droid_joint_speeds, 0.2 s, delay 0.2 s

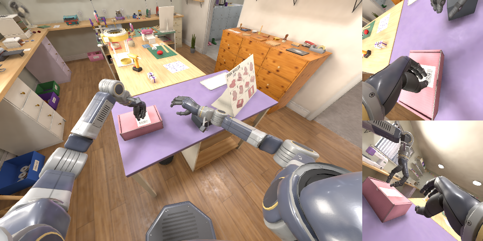R joints 53 58 -95 79 -6 26 64, 596 -64 961, 48 66 -58, 35 47 81, 40, tips 15 19 125, 21 74 126, 4 74 126, -13 74 121, -27 76 109. L joints 23 63 -52 68 52 -86 -8, 599 137 923, -19 13 -97, -78 58 23, 9, tips 15 -35 124, 21 -59 125, 4 -59 125, -12 -60 122, -28 -62 109. Torso joints 570. Base. Head -10 49. Camera 111 -14 1427, 64 -11 -76, -17 -99 0

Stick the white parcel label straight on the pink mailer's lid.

[0.00, 0.00, 0.00, 0.00, 0.00, 0.00, 0.00, 0.58, 0.000, 0.000, 0.000, 0.000, 0.000, 0.000, 0.000, 0.000, 0.000, 0.000, 0.000, 0.000, 0.000, 0.000, 0.000, 0.23, 0.21, 0.19, -0.01, 0.17, -0.29, -0.24, 0.90, 0.000, 0.000, 0.000, 0.000, 0.000, 0.000, 0.000, 0.000, 0.000, 0.000, 0.000, 0.000, 0.000, 0.000, 0.000, 0.000, 0.000, 0.000, 0.00, 0.00, 0.00]
